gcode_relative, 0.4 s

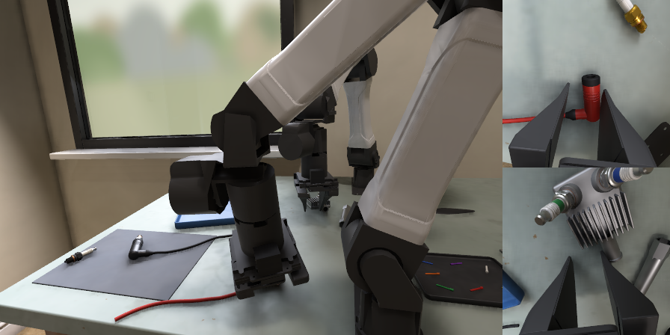R 189 -41 17, -2 0 -100, -96 -27 2, 34. L 229 231 16, -2 -28 -96, -88 -44 14, 39. Camera 108 594 263, 34 -91 -22, -94 -34 -5

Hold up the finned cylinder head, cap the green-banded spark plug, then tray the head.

T1 G91 G1 X-1.2 Y-3.2 Z-1.0 A-0.6 B0.2 C0.1 S33.8
T2 G91 G1 X0.0 Y0.0 Z0.0 A0.0 B0.0 C0.0 S30.3
